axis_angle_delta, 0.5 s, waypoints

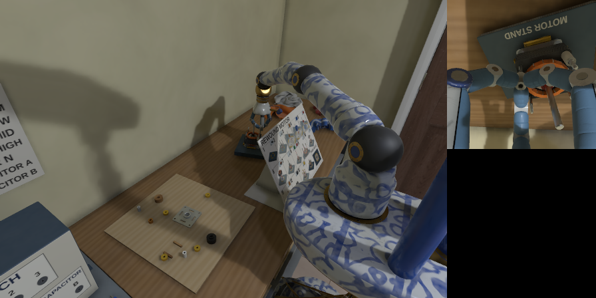R 561 -408 102, 0 -1 -100, 44 90 -1, 7, tips 0 -12 132, 10 5 132, -10 5 132. Base. Camera 65 610 681, 49 -69 -53, -82 -58 0

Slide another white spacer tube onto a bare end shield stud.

position: 0.0 0.0 -2.4; rotation: 0.06 0.18 -0.98 0.1; gripper: 0.0; thumb: 0.0 0.5 -0.3; index: -0.5 -0.3 -0.3; middle: 0.6 -0.3 -0.4
base: 0.0 0.0 0.0
